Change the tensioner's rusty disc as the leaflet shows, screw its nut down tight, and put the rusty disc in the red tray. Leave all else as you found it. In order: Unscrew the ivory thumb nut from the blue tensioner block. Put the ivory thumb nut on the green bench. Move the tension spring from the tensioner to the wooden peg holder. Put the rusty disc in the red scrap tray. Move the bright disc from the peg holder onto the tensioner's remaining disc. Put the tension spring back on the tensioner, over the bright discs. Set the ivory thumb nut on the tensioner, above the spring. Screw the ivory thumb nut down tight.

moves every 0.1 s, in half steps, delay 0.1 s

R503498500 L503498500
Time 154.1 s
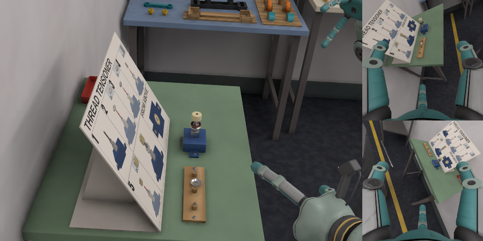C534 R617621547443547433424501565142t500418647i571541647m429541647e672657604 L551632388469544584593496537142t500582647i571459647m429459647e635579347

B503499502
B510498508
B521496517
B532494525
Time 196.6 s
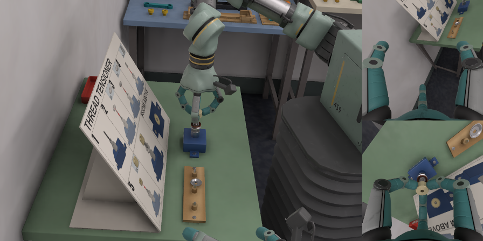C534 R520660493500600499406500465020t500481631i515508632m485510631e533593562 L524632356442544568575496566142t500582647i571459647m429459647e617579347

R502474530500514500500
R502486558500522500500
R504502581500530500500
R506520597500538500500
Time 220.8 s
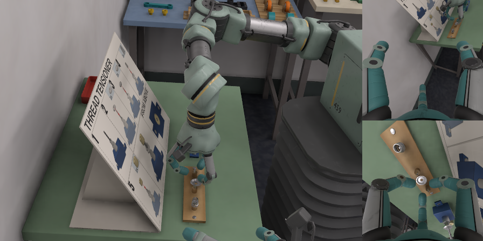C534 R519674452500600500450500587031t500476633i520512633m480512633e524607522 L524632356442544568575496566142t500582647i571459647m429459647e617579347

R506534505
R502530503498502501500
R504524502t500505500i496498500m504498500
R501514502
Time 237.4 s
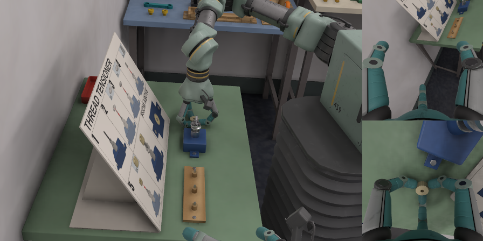C534 R520684519500600500402500520023t500480633i517510633m483509633e540609585 L524632356442544568575496566142t500582647i571459647m429459647e617579347

Rt500500499i499499499m502499499
Rt500502498i496498497m504498497
Rt500504496i493496495m507496495
R501494502500498500500t500504497i495497496m506497496
R501484502500496500500t500503498i495498497m505497497
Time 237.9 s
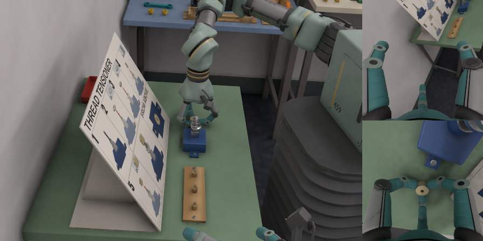C534 R520684519500600500402500520020t500481632i516509632m485509632e540609585 L524632356442544568575496566142t500582647i571459647m429459647e617579347

R501468502500490500500
R503450500500484500500
R502432496500476500500
R502416489500466500500
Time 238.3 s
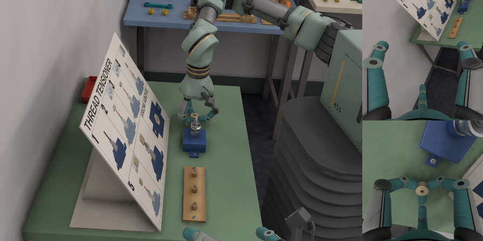C534 R520680519500600500401500516020t500481632i515509631m485508632e541607585 L524632357442544568575496566142t500582647i571459647m429459647e617579347

R501406477500460500500
R501406464500454500500
R501416450500454500500
R501432433500454500500
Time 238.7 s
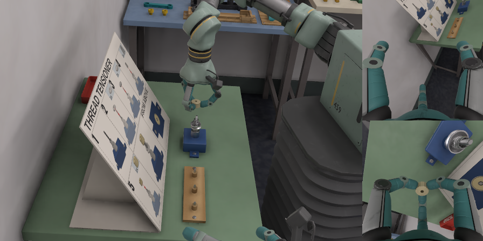C534 R520666516500600500400500495020t500481632i515509631m485508632e542598582 L524632357442544568575496566142t500582647i571459647m429459647e617579347

R500448421500456500500
R500462414500458500500
R499478420500462500500
R500496431500470500500
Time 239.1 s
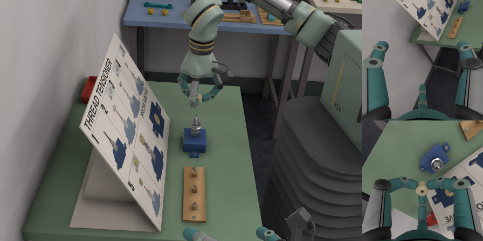C534 R520657504500600500405500470020t500481632i515509631m485508632e538591571 L524632356442544568575496566142t500582647i571459647m429459647e617579347

R500510453498478501500
R501520474498484501500
R501518492
Ri496497498m505497497
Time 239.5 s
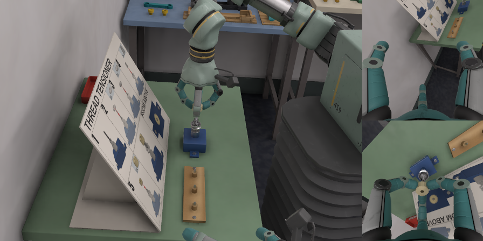C534 R520657494500600500410500456020t500481632i515509631m485508632e534590563 L524632356442544568575496566142t500582647i571459647m429459647e617579347

hold
hold
hold
R501502502499500498500
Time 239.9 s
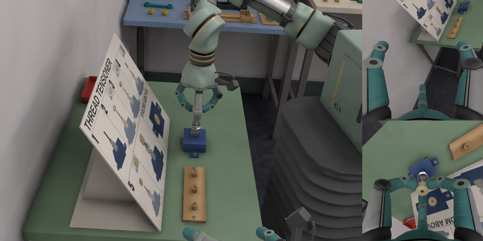C534 R520659493500600500411500454020t500481632i516508632m485508632e534591562 L524632356442544568575496566142t500582647i571459647m429459647e617579347

R500508500
R500512500
R501512502
R503512500
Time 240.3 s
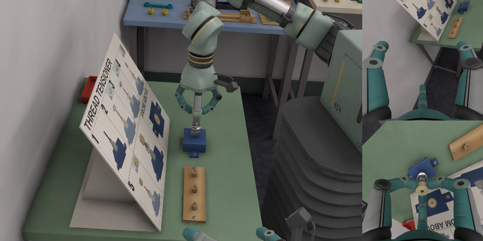C534 R519660493501600500411500454020t500481632i516508632m485508632e533592562 L524632356442544568575496566142t500582647i571459647m429459647e617579347

R504514502
hold
hold
Rt500503499m506496496
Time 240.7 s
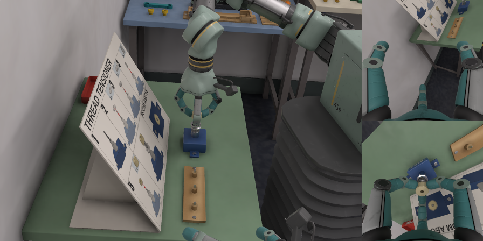C534 R520662493501600500411500454020t500481632i515508632m485508632e533594562 L524632357442544568575496566142t500582647i571459647m429459647e617579347

Ri495497497m506495496
Rt500504498i494496496m507495495
Rt500505498i493496496
R501500502500518500500t500508496i489494493m512493492
R501500502500550500500t500511494i486492490m515491489
R501500502500588500500
R501500502500616500500
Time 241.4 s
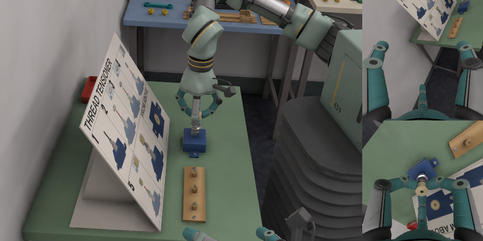C534 R519663493501600500406500467019t500481632i515508631m485508631e533594562 L524632356442544568575496566142t500582647i571459647m429459647e617579347

R501500502500634500500t500510494
R503500500500642500500i487492491
R503500500500646500500
R503500500500646500500
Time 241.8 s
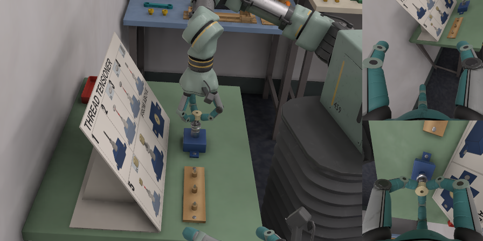C534 R519663493500600500408501538019t500481632i515508631m485508631e532596562 L524632357442544568575496566142t500582647i571459647m429459647e617579347

R503500500500646500500
R503500500500646500500
R502500499500646500500
R502500499500646500500
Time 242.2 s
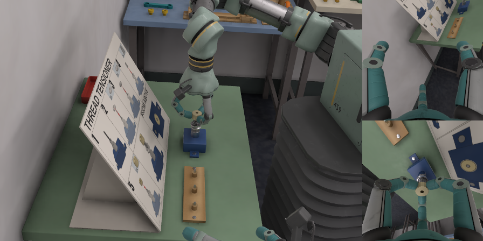C534 R520663494500600500465500594019t500482632i515508631m485508631e531599563 L524632357442544568575496566142t500582647i571459647m429459647e617579347

R502500499500646500500t500509495i488492492m514492490
R502500499500646500500
R500500500500644500500
R500500500500644500500
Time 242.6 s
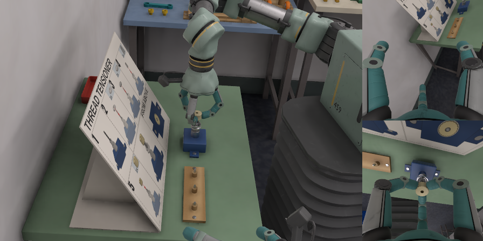C534 R520663494500600500544500590019t500482632i515508631m485508631e530603563 L524632357442544568575496566142t500582647i571459647m429459647e617579347

R500500500500646500500
R499500498500646500500
R499500498500646500500
R499500498500646500500e491538494
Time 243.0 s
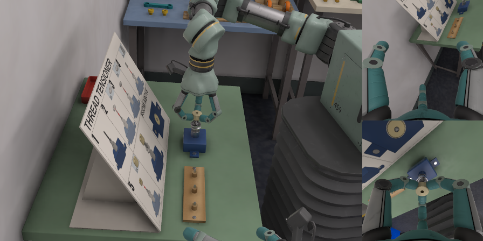C534 R520663493500600500595500530019t500482632i515508631m485508631e530607563 L524632356442544568575496566142t500582647i571459647m429459647e617579347

R498500501500646500500
R498500501500646500500
R498500501500646500500
R498500501500646500500
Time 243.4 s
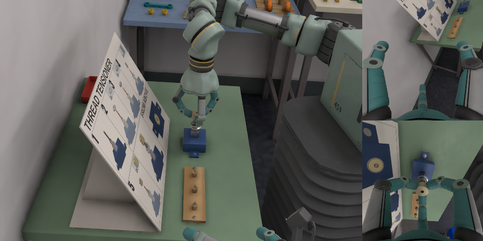C534 R520663493500600500588500452019t500482632i515508631m485508631e528612563 L524632356442544568575496566142t500582647i571459647m429459647e617579347

R498500501500646500500
R498500501500646500500
R500500503500646500500t500508495i488493492m513492491
R500500503500646500500
